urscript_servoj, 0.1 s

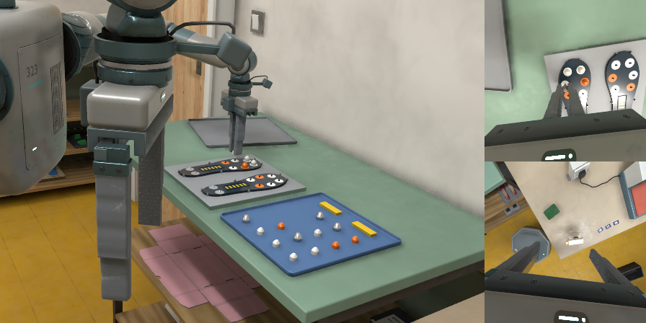R joints 4 125 3 122 -56 78 -152, 393 -455 321, 0 0 -100, 0 -100 0, 128. L joints 66 88 -77 105 -94 80 -128, 443 599 54, 0 0 -100, 57 -82 0, 15. Torso joints 722. Base. Camera 503 -921 595, -2 93 -36, 100 5 7
servoj([0.0690, 2.1788, 0.0507, 2.1377, -0.9839, 1.3556, -2.6457]) # right
rq_move(0) # right
servoj([1.1590, 1.5368, -1.3455, 1.8374, -1.6352, 1.3960, -2.2299]) # left
rq_move(225) # left
set_torso([0.722])
set_base([0.000, 0.000, 0.0000])

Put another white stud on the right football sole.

servoj([1.1422, 1.5311, -1.3565, 1.8311, -1.6442, 1.3698, -2.2290]) # left
rq_move(255) # left
set_base([0.000, 0.000, -0.0002])
